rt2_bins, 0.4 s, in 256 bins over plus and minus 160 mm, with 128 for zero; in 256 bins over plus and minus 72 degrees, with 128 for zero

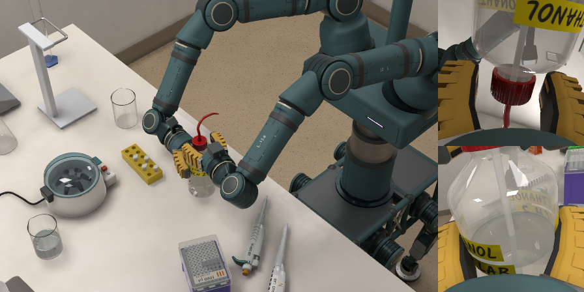R 659 -89 997, 7 100 0, 100 -7 0, 67. L 659 -83 1074, -24 -97 -10, 97 -24 -2, 53. Camera 1452 915 2375, -45 -53 -72, -75 66 -2

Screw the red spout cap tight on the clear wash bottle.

0 128 128 128 128 128 128 73 124 136 130 126 127 176 103
